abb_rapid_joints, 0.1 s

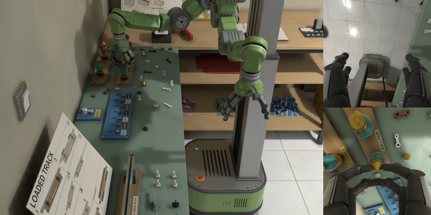R joints -20 20 26 59 131 133 -9, 556 -24 95, -1 0 -100, -94 35 1, 17, tips 18 -16 130, 18 17 131, -18 4 129, -18 -6 129. L joints 94 -31 92 56 111 158 -159, 54 566 209, 0 0 -100, 100 7 0, 126, tips 18 74 147, 18 -74 147, -18 -74 147, -18 74 147. Torso joints 747. Base. Camera 348 1728 1016, 0 -83 -56, -100 0 -1
T_ROB_R: MoveAbsJ [-19.8,20.0,26.0,58.9,130.9,133.5,-8.9], vmax, fine, tool0;
T_ROB_R: g_MoveTo 17.4;
T_ROB_R: Set_thumb [17.7,-16.1,130.4];
T_ROB_R: Set_index [18.4,17.3,130.5];
T_ROB_R: Set_middle [-18.4,4.3,129.3];
T_ROB_R: Set_ring [-18.4,-5.8,129.0];
T_ROB_L: MoveAbsJ [94.4,-30.8,91.7,55.5,111.5,158.0,-159.3], vmax, fine, tool0;
T_ROB_L: g_MoveTo 126.1;
T_ROB_L: Set_thumb [18.4,74.0,146.6];
T_ROB_L: Set_index [18.4,-74.1,146.5];
T_ROB_L: Set_middle [-18.4,-74.1,146.5];
T_ROB_L: Set_ring [-18.4,74.1,146.5];
Set_torso [746.5];
Set_base [0.0,0.0,0.0];

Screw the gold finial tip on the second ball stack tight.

T_ROB_R: MoveAbsJ [-19.0,22.7,21.9,60.2,131.1,133.4,15.9], vmax, fine, tool0;
T_ROB_R: g_MoveTo 2.6;
T_ROB_R: Set_thumb [18.0,3.6,117.8];
T_ROB_R: Set_index [18.4,-11.4,109.5];
T_ROB_R: Set_middle [-18.4,-21.4,108.1];
T_ROB_R: Set_ring [-18.4,19.2,108.9];
T_ROB_L: MoveAbsJ [94.3,-30.7,91.6,55.5,111.4,158.0,-159.2], vmax, fine, tool0;
Set_base [0.0,0.1,0.0];
